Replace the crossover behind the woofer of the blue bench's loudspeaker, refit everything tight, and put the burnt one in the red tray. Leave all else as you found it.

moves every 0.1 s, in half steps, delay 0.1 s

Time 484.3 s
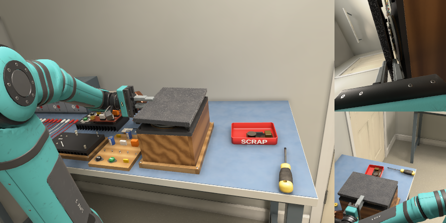C524 R478575440594504467496600501014

R500496498500500498500
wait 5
R500498498
hold
hold
R502502500
R502504502
R502508502498500498500
R500510500
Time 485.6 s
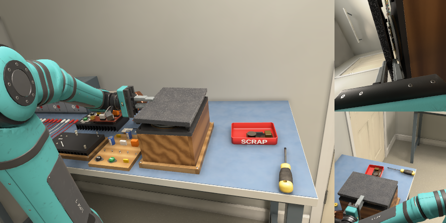C524 R478576440594504467497600501014

R500510500
R500510498
R500510498
R500508498
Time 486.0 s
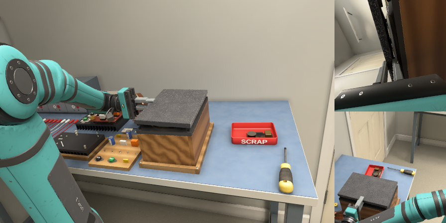C524 R478578441594503467497600501014

R500508498
R500508498
R500506498500500500500
hold
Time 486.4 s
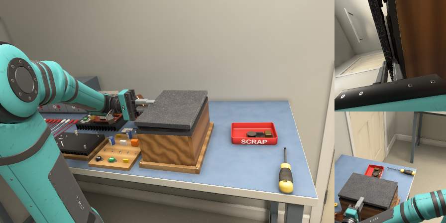C524 R478579441594501467499600500014

hold
hold
R500496498502500502510
R500494498502500502508
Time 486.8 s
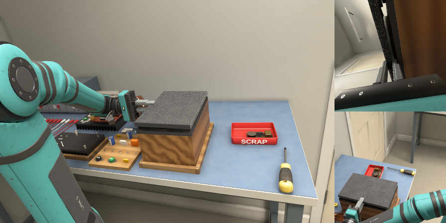C524 R478579441594501467499600500016

R494494500502500504500
R488494502502500506500
R478494505504500510500
R472496507504500512500
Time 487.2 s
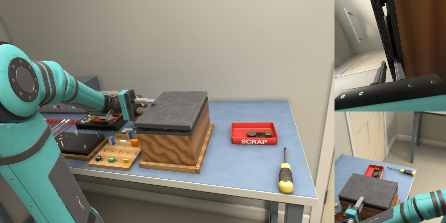C524 R478579441594503467497600500022

R466496509507500516500
R464494509507500516500
R472494507504500514500
hold
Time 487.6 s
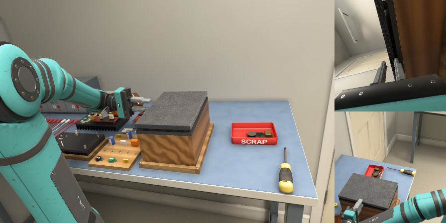C524 R473578443594511467490599504022

hold
hold
hold
R498484498506502508478
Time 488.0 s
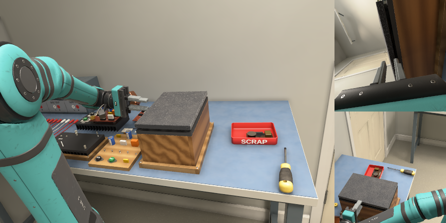C524 R471578443594514467487599504022

R500470498515506518500
R514458490525516539500
R531456483532526559500
R551468474536534571500
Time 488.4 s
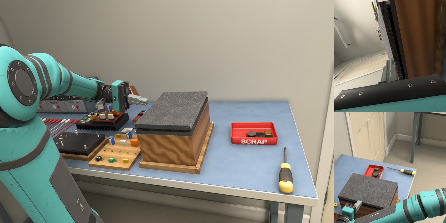C524 R472575443590526465477597512000

R563482470536538573500
R571494468536540569500
R575498467536540563500
R577500467538540559500
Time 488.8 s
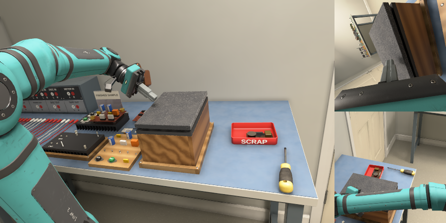C524 R481572438566562458449578536000

R577500469538540553500
R573504474533536543500
R563510478527530531500
R544520485519520519500
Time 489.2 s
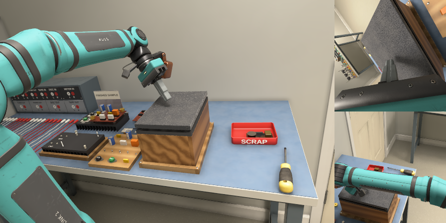C524 R492573434538584461441554560000

R524524489
R510520494
hold
hold
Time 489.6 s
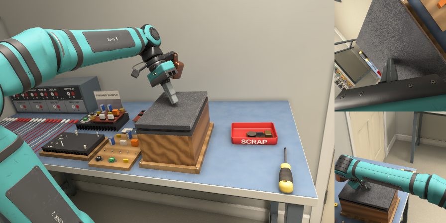C524 R497576432530588464442547567000

hold
hold
R500502498
R500506498
R500510498
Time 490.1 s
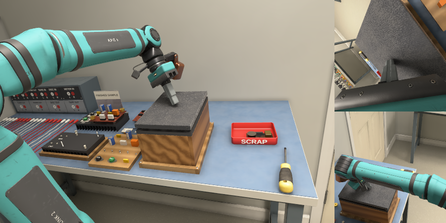C524 R497577432530588465442547567000

R498512498
R498512498
R498514498
R498516498
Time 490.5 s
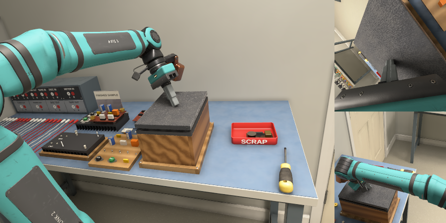C524 R497578432531588465443547567000

R498520498500500500500
hold
hold
hold
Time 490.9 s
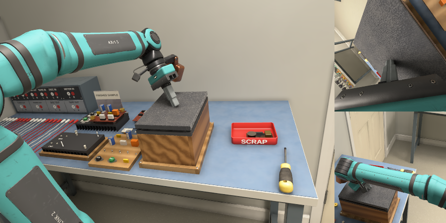C524 R497579432531588464443548567000

R498498498
R500480498500500502540
R508458492502504500540
R521440481506512498540
R549448462516532493529
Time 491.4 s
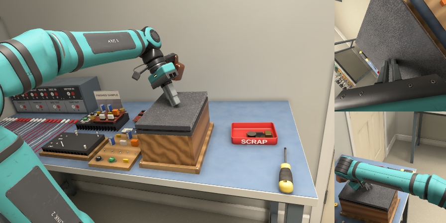C524 R498576432531588464443547567032

R580462437528554489500
R605482420537580483500
R617494412545600478500
R617502410547614476500
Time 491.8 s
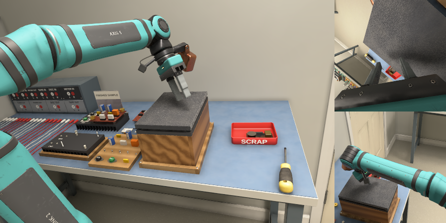C524 R506570425527590467461541582050

R615506412547622478500
R609512416545626480500
R605518420543628483500
R602526425540630487500
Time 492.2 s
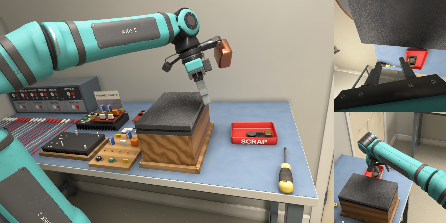C524 R525572411519595477527518595050

R600532425538630489500
R600540425536632493500
R600546425532634495500
R603554423530634499500
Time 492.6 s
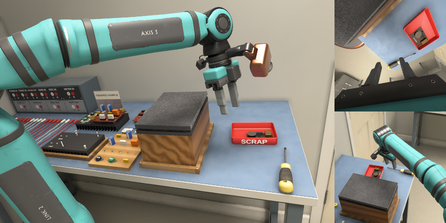C524 R540577400512598486581499558050

R605562420526632503500
R609566418522626505500
R607570418518614507500
R592572429514590506500
